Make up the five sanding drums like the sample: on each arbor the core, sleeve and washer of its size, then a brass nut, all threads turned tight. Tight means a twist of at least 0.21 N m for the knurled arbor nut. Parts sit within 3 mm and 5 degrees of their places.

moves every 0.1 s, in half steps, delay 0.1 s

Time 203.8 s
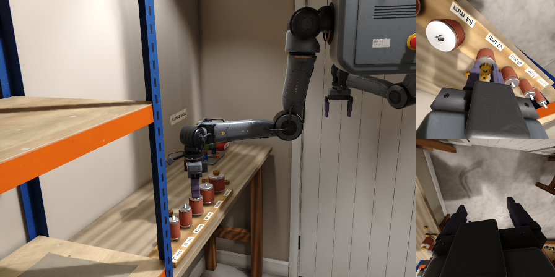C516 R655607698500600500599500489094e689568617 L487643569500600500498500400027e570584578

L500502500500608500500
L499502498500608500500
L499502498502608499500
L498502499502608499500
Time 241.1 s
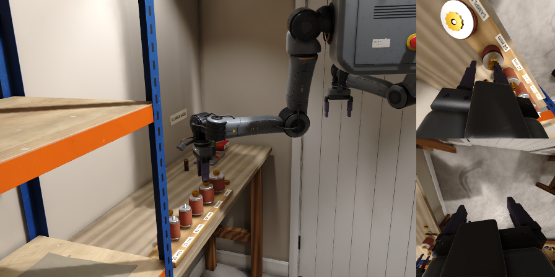C516 R655607698500600500599500489094e689568617 L493638598500600500539500408042e578585591

L479502539498402501500
L479506539500402500503
L479512539501404502500
L481516536500404500500
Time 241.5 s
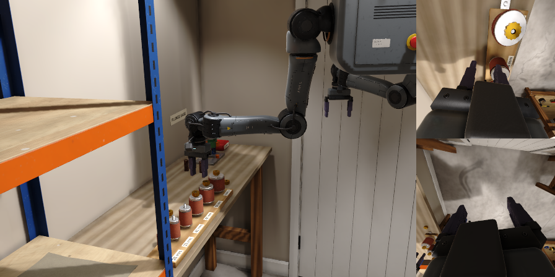C516 R655607698500600500599500489094e689568617 L489640606500600500591500459042e575585587

L482520534500402500500
L482522534501402502500
L485528531501404502500
L487530528500404500500
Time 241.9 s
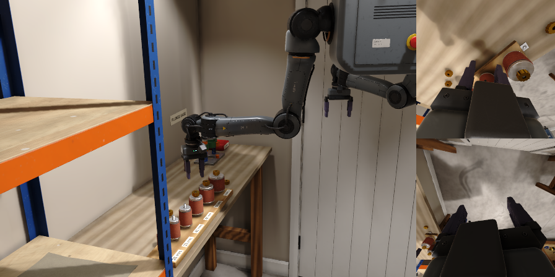C516 R655607698500600500599500489094e689568617 L485644614500600500594500533045e571584585

L485528529500404500500
L483528531500402500500
L485528531500402500500
L487528528500406500500
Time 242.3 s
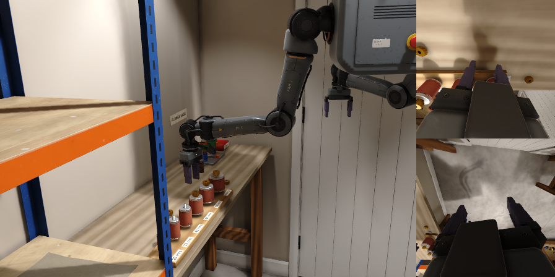C516 R655607698500600500599500489094e689568617 L481652621500600500537500593045e565583591

L486526526500414500500
L489518520498438501500
L496506507498472501500
L500502500
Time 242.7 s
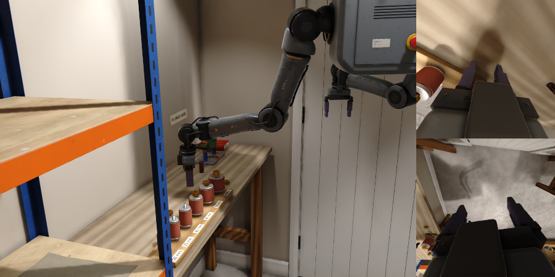C516 R655607698500600500599500489094e689568617 L479656626500600500492500600045e561581597

hold
hold
B496501500
B487503500
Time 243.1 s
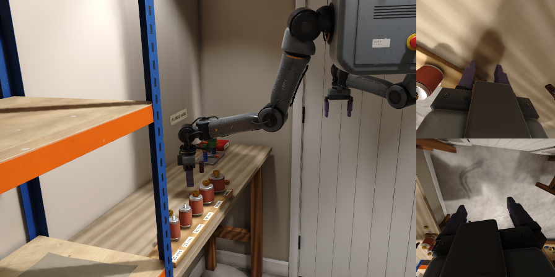C516 R655607698500600500599500489094e689568617 L479656625500600500491500600045e561581597

B474507500
B461511499
B451514499
B446515499
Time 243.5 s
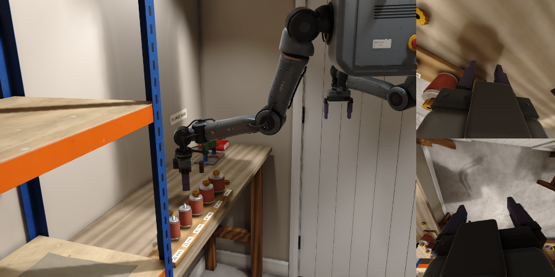C516 R650607685500600500599500489094e685568607 L474656613500600500492500600045e557581587

B444515499
B445515499
B451513500
B460511500
